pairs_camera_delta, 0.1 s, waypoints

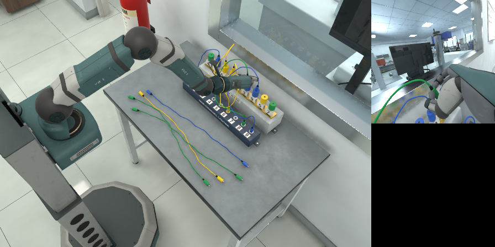R 262 -195 1396, 44 -30 85, 90 20 -40, 2, tips 18 34 106, 18 58 107, 6 45 63. Base. Camera 2125, -1 -57 -82

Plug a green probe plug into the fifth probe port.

position x=-2 y=-53 z=+36 rotation rx=+13.4 ry=-2.2 rz=+0.4 grip=-2 thumb thumb_x=+1 thumb_y=+3 thumb_z=-1 index index_x=+1 index_y=-6 index_z=-3 middle middle_x=+0 middle_y=+0 middle_z=+0 | base forward=+0 left=+0 turn_left=+0.0
